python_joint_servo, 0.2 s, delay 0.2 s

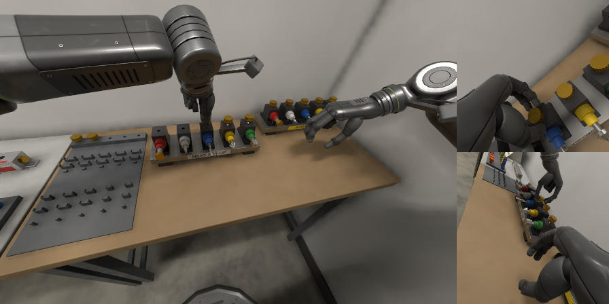R joints 94 84 -58 95 134 -81 -46, 457 -366 96, 0 28 -96, 44 86 25, 40, tips 15 19 125, 23 74 125, 6 75 125, -10 40 66, -21 39 60. L joints 130 8 -94 85 79 -79 73, 580 -68 108, 0 0 -100, -99 12 0, 29, tips 15 -25 125, 24 -68 125, 6 -69 125, -10 -40 64, -21 -40 58. Torso joints 118. Base. Head -15 31. Camera 218 -25 361, 66 -22 -72, -24 -97 7
right.servo_j([1.635, 1.467, -1.012, 1.659, 2.332, -1.406, -0.807])
right.gripper.move(0.040)
right.move_thumb(0.015, 0.019, 0.125)
right.move_index(0.023, 0.074, 0.125)
right.move_middle(0.006, 0.075, 0.125)
right.move_ring(-0.010, 0.040, 0.066)
right.move_little(-0.021, 0.039, 0.060)
left.servo_j([2.273, 0.142, -1.649, 1.481, 1.381, -1.376, 1.265])
left.gripper.move(0.029)
left.move_thumb(0.015, -0.025, 0.125)
left.move_index(0.024, -0.068, 0.125)
left.move_middle(0.006, -0.069, 0.125)
left.move_ring(-0.010, -0.040, 0.064)
left.move_little(-0.021, -0.040, 0.058)
torso.move(0.118)
base.move(0.000, 0.000, 0.000)
head.move(-0.256, 0.539)

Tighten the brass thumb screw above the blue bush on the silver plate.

right.servo_j([1.628, 1.465, -1.017, 1.662, 2.330, -1.398, -0.809])
right.move_index(0.024, 0.074, 0.125)
right.move_ring(-0.009, 0.040, 0.066)
right.move_little(-0.021, 0.039, 0.059)
left.servo_j([2.277, -0.026, -1.673, 1.314, 1.380, -1.672, 1.688])
left.gripper.move(0.007)
left.move_thumb(0.016, -0.036, 0.122)
left.move_index(0.023, -0.062, 0.124)
left.move_middle(0.006, -0.063, 0.124)
left.move_ring(-0.010, -0.040, 0.065)
left.move_little(-0.021, -0.039, 0.058)
torso.move(0.121)
